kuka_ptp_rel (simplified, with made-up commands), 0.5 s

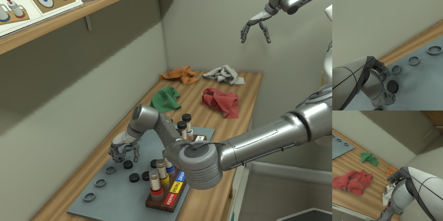R joints 22 138 -15 137 103 -37 48, 471 -399 1102, 0 0 -100, 100 0 0, 104, tips 9 -10 133, 25 112 135, 7 113 135, -11 113 131. L joints 61 60 -65 94 46 -69 72, 764 348 851, 0 0 -100, -95 -31 0, 52, tips 13 -17 134, 25 -85 135, 7 -85 135, -11 -43 71. Torso joints 621. Base. Camera 64 1085 1602, 48 -73 -49, -86 -49 -12

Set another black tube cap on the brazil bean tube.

L: PTP_REL {A1 -1.38, A2 -0.80, A3 -0.30, A4 -1.16, A5 -1.40, A6 1.44, A7 0.22}
L: GRIP(37.7)
L: SET_thumb({thumb_x 1.2, thumb_y -8.8, thumb_z 0.0})
L: SET_index({index_x 0.0, index_y 8.9, index_z 0.0})
L: SET_middle({middle_x 0.0, middle_y 8.8, middle_z 0.0})
